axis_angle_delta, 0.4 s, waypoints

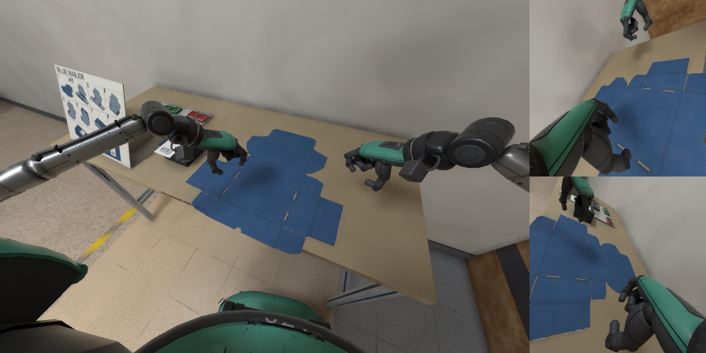R 453 -168 946, 3 4 -100, 76 65 5, 21, tips 16 20 107, 17 69 107, 6 43 74, -10 40 66, -21 39 59. L 452 181 928, 2 -4 -100, -62 78 -5, 33, tips 16 -14 121, 16 -80 121, 6 -44 73, -10 -40 65, -21 -39 59. Base. Head 10 45. Camera 125 15 1309, 62 12 -77, 17 -98 -2

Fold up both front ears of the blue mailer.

right position: -6.1 5.4 -5.4; rotation: 0.09 -0.09 0.99 12.7; gripper: 1.9; thumb: 0.1 0.3 0.0; index: 0.0 0.2 0.0; middle: 0.0 0.0 0.1; ring: 0.0 0.1 0.1; little: 0.0 0.0 0.1
left position: -1.2 5.4 -4.4; rotation: -0.05 -0.04 -1.00 16.2; gripper: 3.2; thumb: 0.0 0.0 -1.2; index: 0.0 0.2 -1.4; middle: 0.0 0.0 0.1; ring: 0.0 0.0 0.1; little: 0.1 0.0 0.1
base: 0.0 0.0 0.0
